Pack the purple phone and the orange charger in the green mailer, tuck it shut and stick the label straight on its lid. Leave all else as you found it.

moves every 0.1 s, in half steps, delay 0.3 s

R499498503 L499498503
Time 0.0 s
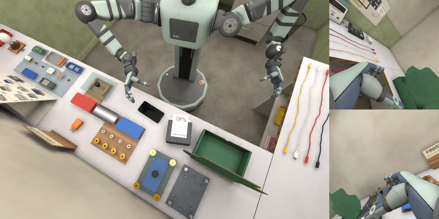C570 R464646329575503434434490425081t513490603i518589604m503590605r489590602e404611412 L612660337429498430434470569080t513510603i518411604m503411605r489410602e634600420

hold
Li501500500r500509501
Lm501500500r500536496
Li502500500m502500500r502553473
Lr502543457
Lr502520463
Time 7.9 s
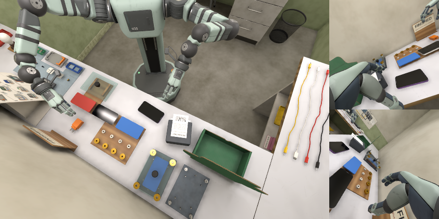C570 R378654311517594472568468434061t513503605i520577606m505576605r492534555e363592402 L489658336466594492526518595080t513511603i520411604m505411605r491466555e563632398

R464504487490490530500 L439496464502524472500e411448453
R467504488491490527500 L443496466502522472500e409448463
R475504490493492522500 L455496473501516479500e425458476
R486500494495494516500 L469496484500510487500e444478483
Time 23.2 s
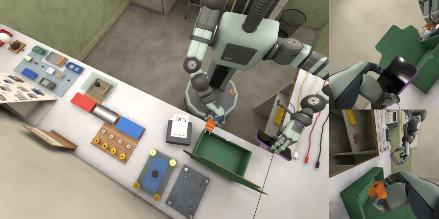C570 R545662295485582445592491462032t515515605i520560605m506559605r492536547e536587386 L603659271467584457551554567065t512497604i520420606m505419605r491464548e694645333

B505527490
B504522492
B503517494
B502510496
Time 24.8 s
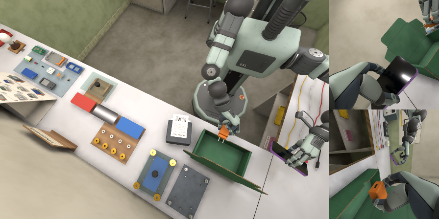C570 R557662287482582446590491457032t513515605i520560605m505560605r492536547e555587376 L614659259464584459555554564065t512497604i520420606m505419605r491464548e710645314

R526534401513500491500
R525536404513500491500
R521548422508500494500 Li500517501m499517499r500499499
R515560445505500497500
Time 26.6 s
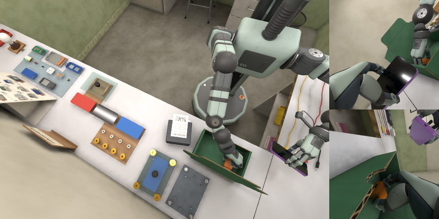C570 R567692254490591459589491456032t512515604i520560605m505560605r492536547e550619344 L614659259464584459555554564065t512497604i520420606m505419605r491463547e710645314

Rt500501500i500501500m500501500
Rt500500499i500501500m500501500
Rt500496500i500505500m500505500
Rt500497500m500505500r500499504
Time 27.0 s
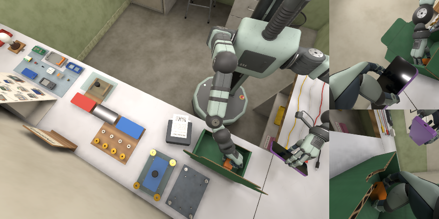C570 R567692254490591459589491456036t512513605i520562606m505562605r492536547e550619344 L614659259464584459555554564065t512497604i520420606m505419605r491463547e710645314

Rt500499500r500498505
Rt500501500r500498505
Rt500502500r500499504
Rr500500503
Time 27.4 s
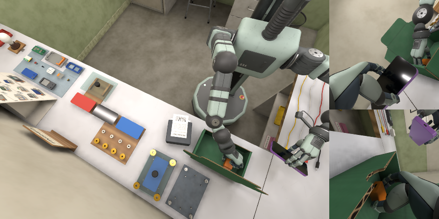C570 R567692254490591459589491456044t512510605i520566606m505566605r492535549e550619344 L614659259464584459555554564065t512497604i520420606m505419605r491463547e710645314

R499494503
R499488503m500499500
R498470505499502498500r500500501
R497446508500504496500
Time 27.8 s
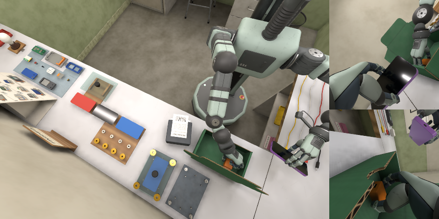C570 R567692254490591459589491456043t512512605i520566606m505567605r492533554e550619344 L614659259464584459555554564065t512497604i520420606m505419605r491463547e710645314

R492424515502510490500
R485410523503520483500
R474418529503526479500t500504500i500496500m500497500
R463440532501530475500t500505500i500495500m500495500
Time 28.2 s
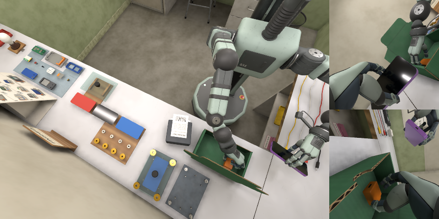C570 R567683254491591460588489454042t512512605i520566606m505566605r492534555e549613347 L614659259464584459555554564065t512497604i520420606m505419605r491463547e710645314

R452460533502530474500t500505500i500494500
R447470533502530474500t500504500m500496500
R446472534503530476500t501507499i499496499m500497499r500500499
R447472536503530476500t500501500i500499500m500499500r500501500
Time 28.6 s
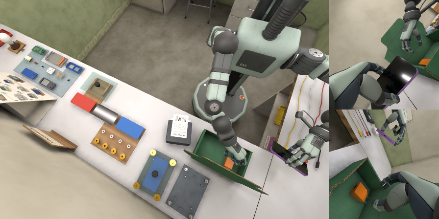C570 R561669260498593462575476438035t512515605i520563606m505563605r492534556e545603357 L614659259464584459555554564065t512497604i520420606m505419605r491463547e710645314

R447472536502530474500t500502500i500498500m500499500r500501500
R447474536502530474500t500499500i500501500r500500501
R445474537503530476500
R447474536503528476500i500501500
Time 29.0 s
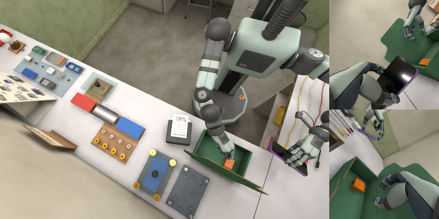C570 R551663266506593464556468424027t513520604i520559605m505560605r492534555e540598364 L614659259464584459555554564065t512497604i520420606m505419605r491463547e710645314

R447472536502530474500 L490498503503500501500
R447472536502530474500 L473500505507500501500
R446474534502530477500 L445502508517498503500
R446474534502530477500 L415504510527498504500
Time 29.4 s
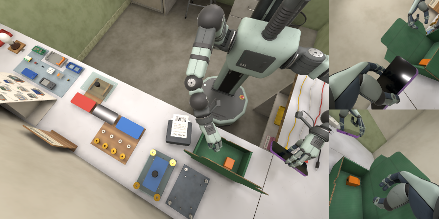C570 R539657274516592464529461413027t513519604i520560605m505559605r492534556e532593376 L614659259464584459555554564065t512497604i520420606m505419605r491463547e709645314

R447474536502530474500 L397506510531498504500
R447474536502530474500 L389508512534498505500t503466495i498517501
R450474530503530476500 L389508512536498504500e390482455
R456476520503530476500 L393508510536498504500
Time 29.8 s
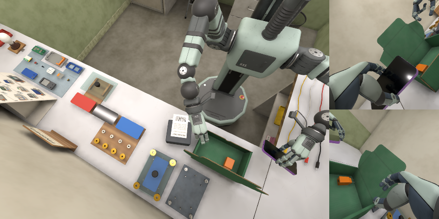C570 R528652280524589461501460408028t513519604i520560605m505559605r492534556e528591386 L600661261463588472553545572065t512497604i520420606m505419605r491463547e695640304

R464478505502530474500 L393510510535498507500
R470480490502530474500 L391510511535498507500
R477480473502530477500 L393510510534498505500
R485482461502530477500 L394510512534498505500e387502499
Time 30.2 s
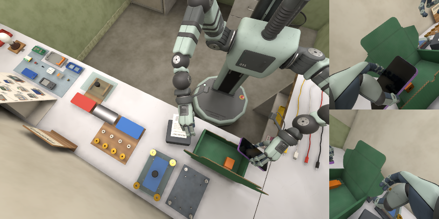C570 R518647285532585457473465410028t513519604i520560605m505559605r492534556e526590392 L576663263460592496551526582065t513497604i519420606m504420605r491463547e671636296

R488484454503530476500 L411508510530498505500
R489486452503528476500 L436506506521498505500
R493488459501524479500 L465500502511498503500
R497490472499518485500 L490498503
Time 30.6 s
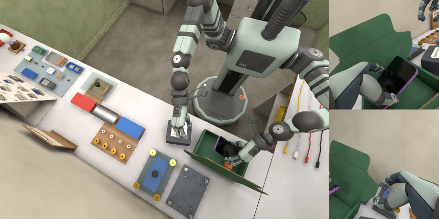C570 R513643280536580452451472417028t513519604i520560605m505559605r492534556e527590389 L556665266457589516549508587065t513497604i519420606m504420605r491463547e654635295

R499492485500512491500
R502494495 L504496503
hold
Lt501466494m501517498
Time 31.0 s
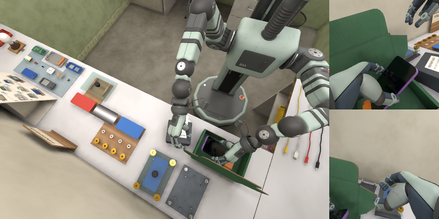C570 R511641270539575446433483428028t513519604i520560605m505559605r492534556e528592381 L546667267455586525548500588065t513497604i519420606m504420605r491463547e644635297

hold
hold
hold
R504498503 L505498502
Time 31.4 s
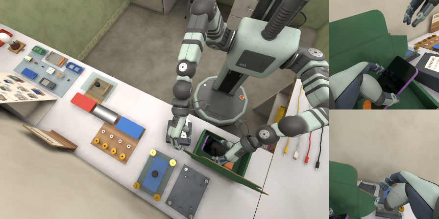C570 R511641269539575446432484429028t513519604i520560605m505559605r492534556e529592381 L546666267455586524548500588065t512497604i519420606m505419605r491463547e644635297

hold
hold
hold
L503512501
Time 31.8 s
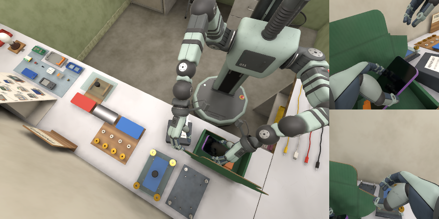C570 R511641270539575446432484429028t513519604i520560605m505559605r492534556e529592381 L546667267455586524548500588065t511497604i520420606m505419605r491463547e644635296

L504530498t503467495
L504550495502502499500
L506560495
L504558498499500498500
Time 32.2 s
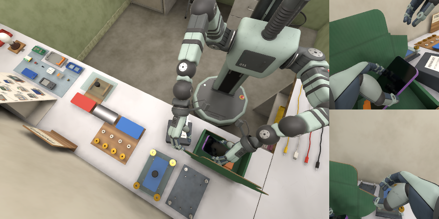C570 R511641270539575446432484428028t513519604i520560605m505559605r492534556e529592381 L547669267455586524548500588065t511497604i520420606m505419605r491463547e645637296

L503546501495500496500
L504534503493500490500
L504528503492500484500e478506505
L503520501489500479500t504466494m499517498
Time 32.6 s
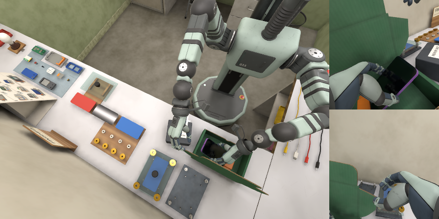C570 R511641269539575446432484428028t513519604i520560605m505559605r492534556e529592381 L547681265456587525548499587065t511497604i520420606m505419605r491463547e646642295

L503516501487500475500
L504512500485500474500
L504512500485500474500
L504512500485500474500
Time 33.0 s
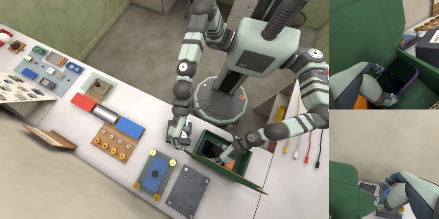C570 R511641269539575446432484428028t513519604i520560605m505559605r492534556e529592381 L548687265468593519549499587065t512497604i520420606m505419605r491463547e640641296

L503512501486500476500
L502514504487500480500
L502512504490500480500
L502510504493500486500t501467495
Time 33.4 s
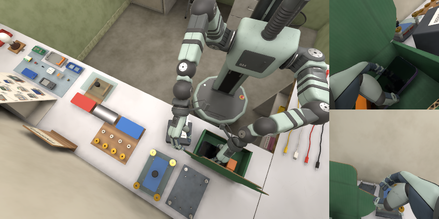C570 R511641270539575446432484429028t513519604i520560605m505559605r492534556e529592381 L549690265484598509549500587065t513497604i519419606m505420605r491463547e634638299

L503504501495500491500
L503500501
L503500501499500498500
hold
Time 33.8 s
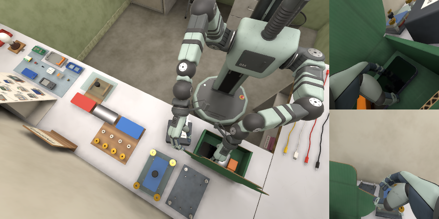C570 R511641270539575446432484428028t513519604i520560605m505559605r492534556e529592381 L549693265498600502549499587065t513497604i519419606m505420605r491463547e626636302

hold
Lt500475498i500513501m500512500
Lt500491500i500504500m500504500
Lt501500500i500499500m500499500
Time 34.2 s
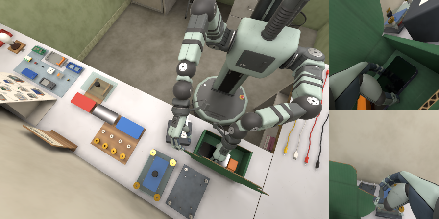C570 R511641270539575446432484428028t513519604i520560605m505559605r492534556e529592381 L549693264500600500549500587065t513497604i519420606m504420605r491463547e625636303

Lt501500500
Li500499500m500499500
Lt499500500i500499500m500499500
Lt500502500i500497500m500497500
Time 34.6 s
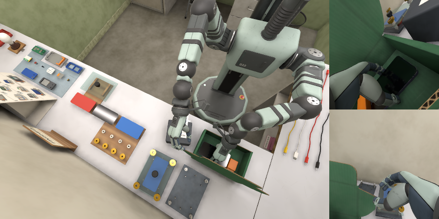C570 R511641270539575446432484428028t513519604i520560605m505559605r492534556e529592381 L549693264500600500549500587069t514500604i520418605m505418605r491463547e625636303

Lt499506499i500494499m500492500r500501502
Lt500510499m500490500r500502505
Lm501491500r500502505
Lm501496500r500502505
Lt500501500i500499500m501501500r500501504
hold
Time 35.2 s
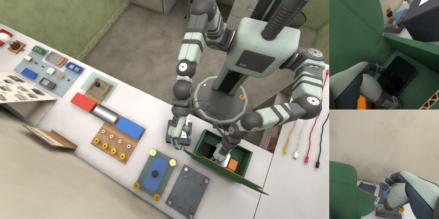C570 R511641270539575446432484428028t513519604i520560605m505559605r492534556e529592381 L549693264500600500549500587080t513506604i520412605m505411605r491465549e625636303

Lm500503500r500500502
Lt500499500
hold
Lm500501501
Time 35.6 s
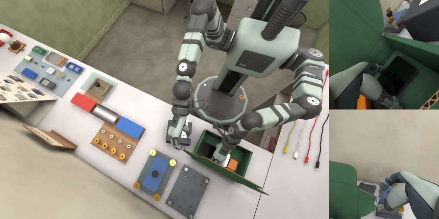C570 R511641270539575446432484428028t513519604i520560605m505559605r492534556e529592381 L549693264500600501549499587080t513510603i520411604m506409605r491466555e625636303

Li500501500
L504494503
L504478503
L504458500501500502500
L511432499505500511500
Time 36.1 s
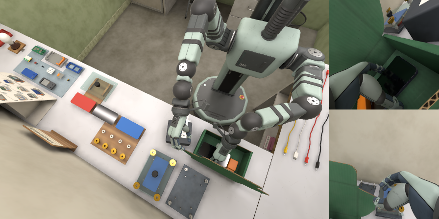C570 R511641270539575446432484428028t513519604i520560605m505559605r492534556e529592381 L549693264500600500549500587080t513510603i520412605m506410605r491466555e625636303

L521412496507500519500e539472489
L529400494505500522500e554472486
L529396496500502522500t500494501i500505501m500502499
L524394499491502522500t500490501i500509501m500505499
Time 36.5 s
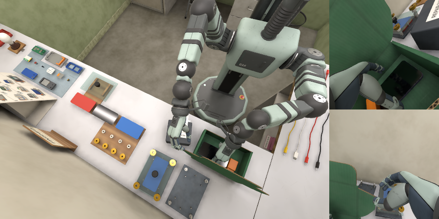C570 R511641270539575446432484428028t513519604i520560605m505559605r492534556e529592381 L550683264495600503549500587080t513510603i520412604m505411606r491466555e627632303

L521392501482502522500t500488501i500511501m500508500e554456504
L519392502480502522500t499489500i500511500m500509500
L519394502479500520500t499489500i500510500m500511500
L518394500479500520500t500489500i500510500m500511500
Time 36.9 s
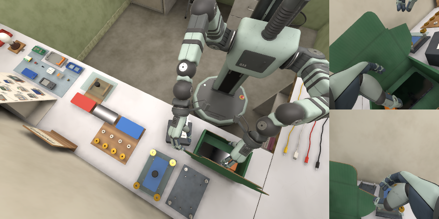C570 R511641269539575446432484428028t513519604i520560605m505559605r492534556e529592381 L555658263477597498549513586070t513500604i520421605m505416605r491466555e642622302

L516396496479502520500i500511500m500511500
L506408481481502516500t500494500i500505500m500511500
L493422465486500512500t500496500i500505500m500510500
L475440447492500506500t500497500i500503500m500505500
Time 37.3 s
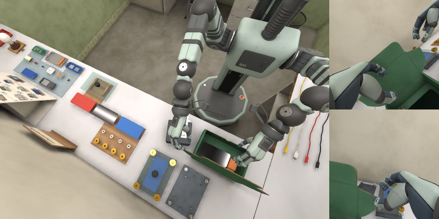C570 R511641270539575446432484428028t513519604i520560605m505559605r492534556e529592381 L558638262465592485546531583047t513489604i520432605m505427605r491466555e649616304

L465454435t500497500m500503500
L468472442498500501500t500494499i500504499m500503499
L480480461t499500500i500501500m500501500
L493488481t500498500i500502500m500501500
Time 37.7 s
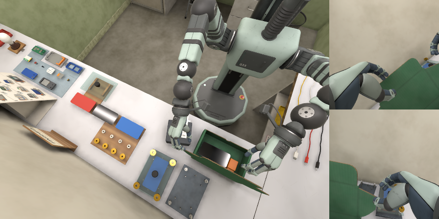C570 R512641269539575446432484429028t513519604i520560605m505559605r492534556e529592381 L554622251458588478544541580033t513484604i519439605m505438605r491466555e643611308

Lt500501500i500499500
hold
hold
hold
